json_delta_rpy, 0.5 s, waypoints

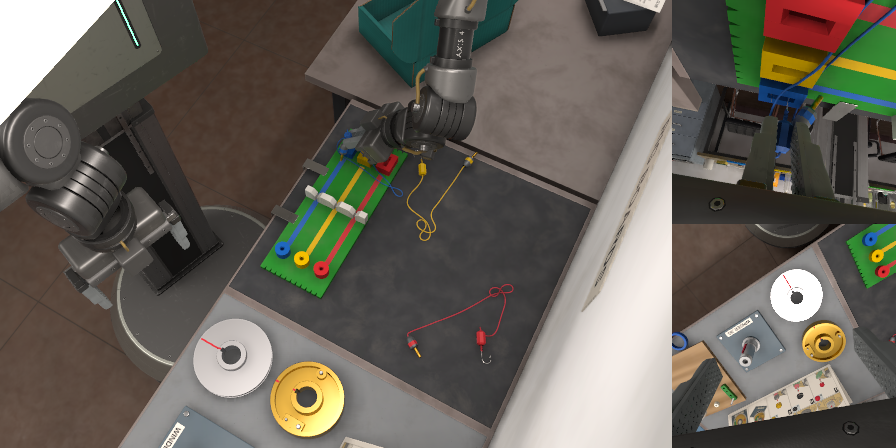R 372 -104 394, 0 0 -100, 0 100 0, 110. L 244 360 65, -67 -23 -71, 32 -95 0, 13. Base. Camera 799 -107 1166, -36 26 -90, 66 75 -5

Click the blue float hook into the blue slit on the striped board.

{"right": {"position": {"x": 0.3, "y": 0.4, "z": -0.1}}, "left": {"position": {"x": 0.5, "y": 1.6, "z": -14.6}, "rotation": {"roll": 0.2, "pitch": -0.4, "yaw": -0.1}, "grip": 0.00}, "base": {"forward": 0.1, "left": 0.0, "turn_left": 0.0}}
